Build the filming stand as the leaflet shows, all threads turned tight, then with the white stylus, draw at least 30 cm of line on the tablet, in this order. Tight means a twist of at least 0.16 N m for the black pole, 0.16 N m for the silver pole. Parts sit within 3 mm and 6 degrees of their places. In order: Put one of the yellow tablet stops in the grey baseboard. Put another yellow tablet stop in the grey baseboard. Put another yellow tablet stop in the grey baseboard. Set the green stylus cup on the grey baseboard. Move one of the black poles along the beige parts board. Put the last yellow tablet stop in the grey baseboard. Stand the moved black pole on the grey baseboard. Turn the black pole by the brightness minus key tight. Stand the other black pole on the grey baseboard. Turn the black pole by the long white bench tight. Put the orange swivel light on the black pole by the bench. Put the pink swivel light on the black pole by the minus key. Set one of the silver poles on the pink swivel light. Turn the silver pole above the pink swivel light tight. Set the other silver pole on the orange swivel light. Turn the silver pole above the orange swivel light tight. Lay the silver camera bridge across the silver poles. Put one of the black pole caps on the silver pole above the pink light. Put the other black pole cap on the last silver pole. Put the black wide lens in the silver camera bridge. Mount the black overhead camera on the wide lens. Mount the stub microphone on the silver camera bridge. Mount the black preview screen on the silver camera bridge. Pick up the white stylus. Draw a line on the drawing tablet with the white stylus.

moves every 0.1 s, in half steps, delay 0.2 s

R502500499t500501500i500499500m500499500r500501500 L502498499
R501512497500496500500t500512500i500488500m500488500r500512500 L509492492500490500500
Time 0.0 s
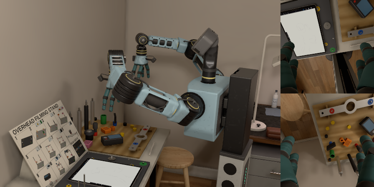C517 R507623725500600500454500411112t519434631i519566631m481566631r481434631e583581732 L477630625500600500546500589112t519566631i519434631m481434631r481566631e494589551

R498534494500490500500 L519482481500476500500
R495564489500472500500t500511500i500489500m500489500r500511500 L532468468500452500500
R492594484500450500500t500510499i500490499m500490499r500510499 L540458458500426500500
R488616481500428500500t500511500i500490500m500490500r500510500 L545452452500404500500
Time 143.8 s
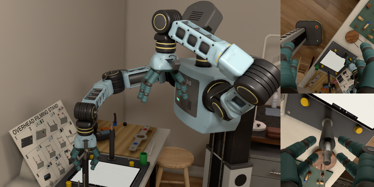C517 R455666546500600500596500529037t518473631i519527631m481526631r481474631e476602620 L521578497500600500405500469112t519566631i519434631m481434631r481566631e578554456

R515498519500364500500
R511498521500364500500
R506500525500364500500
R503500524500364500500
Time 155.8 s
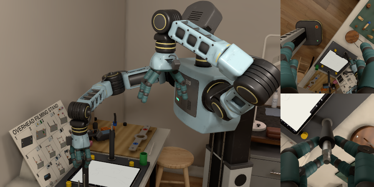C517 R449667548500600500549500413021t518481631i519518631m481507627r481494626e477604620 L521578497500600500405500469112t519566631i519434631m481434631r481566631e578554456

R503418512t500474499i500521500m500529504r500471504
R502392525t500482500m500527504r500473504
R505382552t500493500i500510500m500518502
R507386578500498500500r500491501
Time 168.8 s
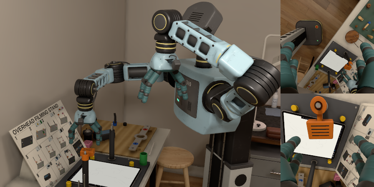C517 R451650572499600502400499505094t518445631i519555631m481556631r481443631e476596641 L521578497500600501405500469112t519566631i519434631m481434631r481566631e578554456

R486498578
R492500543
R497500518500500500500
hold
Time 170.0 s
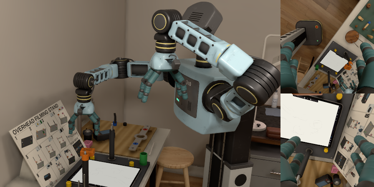C517 R447649591500600500400500505094t518445631i519555631m481555631r481445631e482595659 L521578497500600500405500469112t519566631i519434631m481434631r481566631e578554456

B503486489
B507471478
B509458468
B511449461
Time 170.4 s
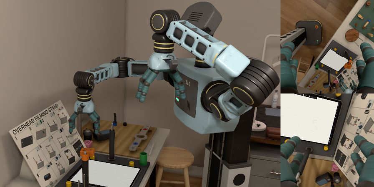C517 R446648595500600501400499507094t518445631i519555631m481555631r481445631e482595662 L519578500500600501404500471112t519566631i519434631m481434631r481566631e575554458

B512446458
B511448460
B509456466
B507467475
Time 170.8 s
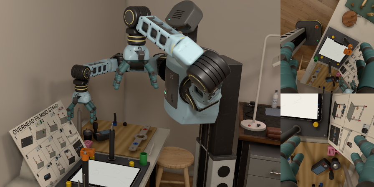C517 R437649633500600500402500519094t518445631i519555631m481555631r481445631e482595691 L498577530500600500401500483112t519566631i519434631m481434631r481566631e551554477

B504482486
hold
hold
hold
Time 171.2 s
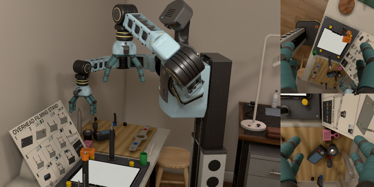C517 R436649652500600500403500525094t518445631i519555631m481555631r481445631e484595711 L490577546500600500401500489112t519566631i519434631m481434631r481566631e537555492

hold
hold
hold
hold
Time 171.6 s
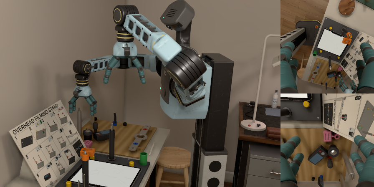C517 R436649650500600501403500525094t518445631i519555631m481555631r481445631e484595710 L490578543500600500401500489112t519566631i519434631m481434631r481566631e537554492

hold
hold
R502488518
R501484542
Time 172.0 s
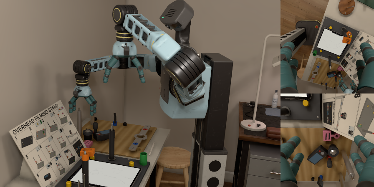C517 R436649651500600500403500525094t518445631i519555631m481555631r481445631e484595711 L490578544500600500401500489112t519566631i519434631m481434631r481566631e537554493

R500496564
R500522571
R500564567500498500500
R501600557
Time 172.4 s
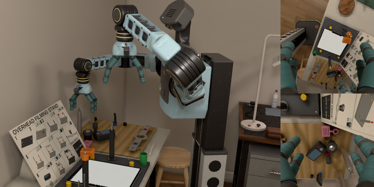C517 R436648658500600500403500525094t518445631i519555631m481555631r481445631e486595714 L490578544500600500401500489112t519566631i519434631m481434631r481566631e537554492

R501626542
R502636529500498500500
R502636518
R502628511
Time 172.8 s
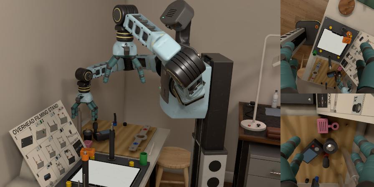C517 R435665667501600500403500524094t518445631i519555631m481555631r481445631e491599718 L490578544500600500401500489112t519566631i519434631m481434631r481566631e537554492

R503604505
R503576501
R502542499
R502518499
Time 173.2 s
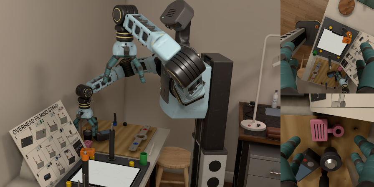C517 R435685669501600500403501523094t518445631i519555631m481555631r481445631e491606716 L490578544500600500401500489112t519566631i519434631m481434631r481566631e537554492

hold
R503500501
hold
R502502499
R500520500501498502500
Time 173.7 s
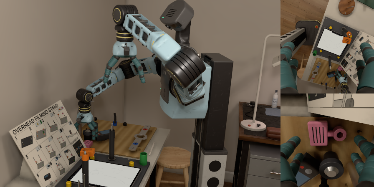C517 R436690669500600500403500523094t518445631i519555631m481555631r481445631e491608715 L490578544500600500401500489112t519566631i519434631m481434631r481566631e537554492

R501538502
R501544502
R503536501
R500520500
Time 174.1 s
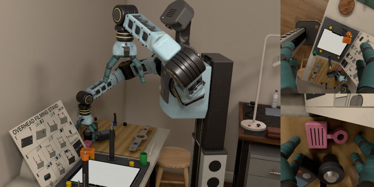C517 R435695669500600500403500523094t518445631i519555631m481555631r481445631e491609714 L490578544500600500401500489112t519566631i519434631m481434631r481566631e537554492

hold
hold
hold
R503500501t501506500i500495500m500495500r500506500
